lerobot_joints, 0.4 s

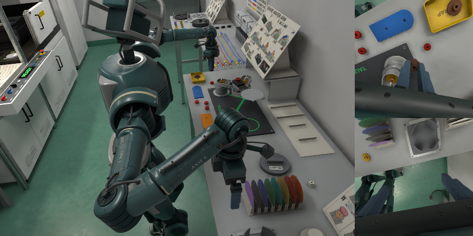R joints 98 99 -74 121 101 -111 24, 284 -445 263, 1 0 -100, -1 -100 0, 110. L joints 72 81 -73 88 -92 89 -30, 419 517 131, 1 -1 -100, 59 81 0, 15. Torso joints 442. Base. Camera 157 -886 837, 2 80 -60, 99 -8 -9
{"right_j1.pos": 98.2, "right_j2.pos": 99.0, "right_j3.pos": -74.3, "right_j4.pos": 120.6, "right_j5.pos": 101.5, "right_j6.pos": -110.7, "right_j7.pos": 23.9, "right_grip.pos": 100, "left_j1.pos": 72.1, "left_j2.pos": 80.9, "left_j3.pos": -72.7, "left_j4.pos": 87.6, "left_j5.pos": -92.3, "left_j6.pos": 88.9, "left_j7.pos": -29.5, "left_grip.pos": 14, "t1.pos": 441.6, "forward.pos": 0.0, "left.pos": 0.0, "turn_left.pos": 0.0}

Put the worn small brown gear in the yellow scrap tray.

{"right_j1.pos": 98.2, "right_j2.pos": 99.0, "right_j3.pos": -74.3, "right_j4.pos": 120.6, "right_j5.pos": 101.4, "right_j6.pos": -110.8, "right_j7.pos": 23.9, "right_grip.pos": 100, "left_j1.pos": 64.1, "left_j2.pos": 88.1, "left_j3.pos": -76.2, "left_j4.pos": 80.5, "left_j5.pos": -88.4, "left_j6.pos": 77.8, "left_j7.pos": -44.6, "left_grip.pos": 6, "t1.pos": 441.7, "forward.pos": -0.1, "left.pos": -0.1, "turn_left.pos": 0.0}
